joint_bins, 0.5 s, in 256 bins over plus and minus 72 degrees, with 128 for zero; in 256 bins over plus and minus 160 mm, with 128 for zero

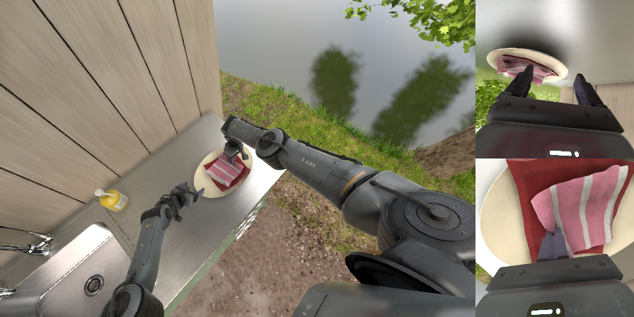R joints 60 20 -113 15 -50 31 100, 560 -389 39, 1 17 -98, 2 98 17, 4. L joints 53 -10 -97 23 -21 14 52, 579 -148 71, 26 -66 -71, 93 36 0, 81. Torso joints 709. Base. Camera 205 -49 916, 34 -37 -87, -74 -67 0

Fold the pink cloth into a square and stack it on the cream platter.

129 129 132 129 125 125 125 72 128 132 130 136 128 124 128 219 128 128 128 128
